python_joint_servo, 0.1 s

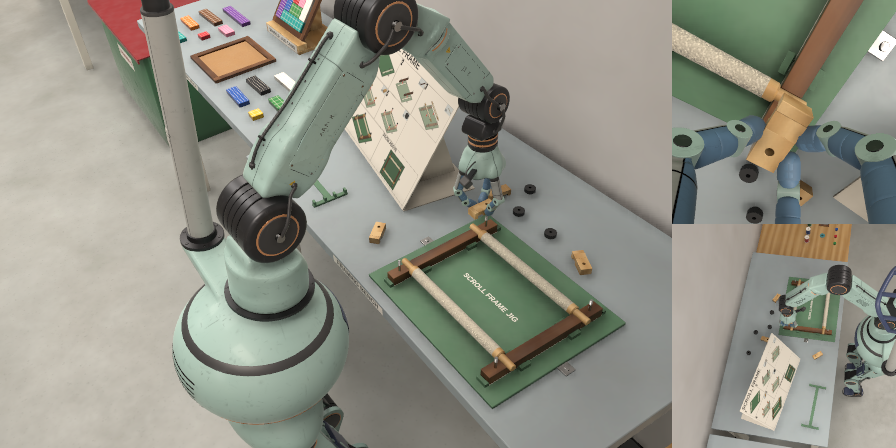R joints -2 32 106 -6 39 -82, 481 4 96, -2 -6 -100, 2 100 -7, 21, tips 0 -24 146, 12 11 143, -11 11 143. Torso joints 314. Base. Camera -274 -829 1047, 33 67 -66, 86 -51 -10
arm.servo_j([-0.042, 0.564, 1.845, -0.109, 0.672, -1.425])
arm.gripper.move(0.021)
arm.move_thumb(0.000, -0.024, 0.146)
arm.move_index(0.012, 0.011, 0.143)
arm.move_middle(-0.011, 0.011, 0.143)
torso.move(0.314)
base.move(0.000, 0.000, 0.000)

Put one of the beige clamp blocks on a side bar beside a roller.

arm.servo_j([-0.041, 0.581, 1.846, -0.123, 0.645, -1.430])
arm.gripper.move(0.007)
arm.move_thumb(0.000, -0.012, 0.142)
arm.move_index(0.008, 0.005, 0.140)
arm.move_middle(-0.008, 0.005, 0.140)
